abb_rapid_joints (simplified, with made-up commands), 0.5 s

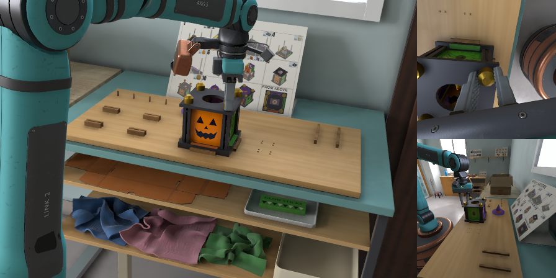R joints 14 3 101 -1 76 -125, 664 -156 159, -1 -1 -100, -93 -37 1, 24. Camera -422 -457 607, 86 27 -44, 33 -94 7
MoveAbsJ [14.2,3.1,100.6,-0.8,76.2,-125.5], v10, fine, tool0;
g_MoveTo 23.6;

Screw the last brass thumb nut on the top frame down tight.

MoveAbsJ [14.2,3.0,100.8,-0.8,75.8,-53.6], v10, fine, tool0;
g_MoveTo 0.1;
